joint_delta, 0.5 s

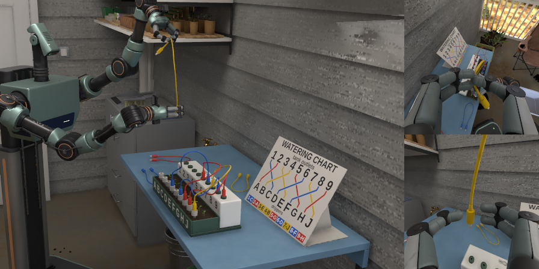R joints 59 -14 65 66 -71 33, 702 100 363, 30 95 -3, 95 -30 9, 27, tips 0 -23 129, 12 22 130, -12 22 130. L joints 112 -5 49 16 -111 86, 655 120 634, 71 -30 -63, -38 -92 0, 0, tips 0 8 130, 12 -4 130, -12 -5 131. Torso joints 659. Base. Camera 1704 -1625 842, -44 85 -28, 89 46 2

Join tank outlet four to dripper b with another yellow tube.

R502497488510506488484t500506500i500490500m500492500 L500500500500500500501t500486490i500511493m500511493 B500500500
